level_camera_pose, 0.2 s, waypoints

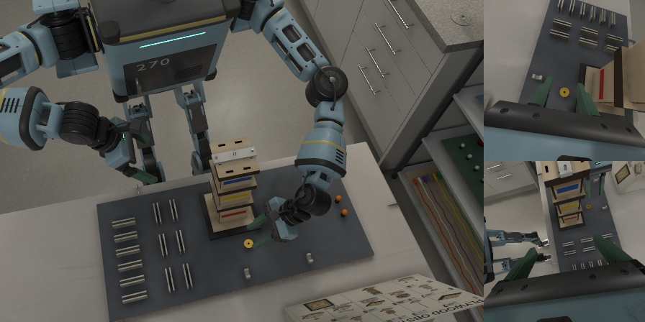R -168 905 568, 55 82 14, 26 -1 -96, 110. L 110 1128 471, -64 75 -17, -26 -1 97, 46. Base. Camera 1250, 6 84 53, 100 -7 0
R458726392555582514526499404110 L528782368436575483474499597046 B500500500

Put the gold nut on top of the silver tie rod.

L526791367433572482474499597046
